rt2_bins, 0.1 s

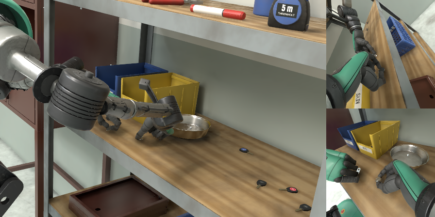R 448 -250 19, -24 63 -74, 93 36 0, 4, tips 13 34 123, 17 61 125, 7 45 63, -11 43 56, -22 42 51. L 405 -157 9, 41 3 -91, -21 98 -7, 3, tips 18 -33 106, 18 -58 108, 7 -45 63, -10 -43 56, -22 -42 51. Camera -277 -1166 493, 63 71 -32, 77 -63 9

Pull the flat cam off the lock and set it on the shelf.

0 128 128 128 128 128 128 255 128 128 128 128 128 128 128 128 128 128 128 128 128 128 128 128 130 126 128 128 129 255 128 128 128 128 128 128 128 128 128 128 128 128 128 128 128
